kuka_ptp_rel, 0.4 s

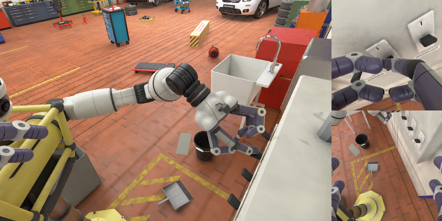R joints 140 57 -70 104 -57 97 -55, 471 -312 1523, 51 45 -73, 55 -83 -12, 202, tips 29 -117 235, 29 116 235, -29 116 235, -29 -116 235. L joints 92 14 -56 80 -121 76 -98, 946 -43 1282, 68 -45 -57, -73 -50 -47, 0, tips 1 -1 235, 29 -18 173, -29 -18 173, -29 18 174. Torso joints 559. Camera 683 -436 1775, -4 78 -62, 100 0 -7

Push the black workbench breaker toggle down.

L: PTP_REL {A1 -0.75, A2 0.38, A3 -0.33, A4 0.82, A5 -0.40, A6 -0.43, A7 0.40}
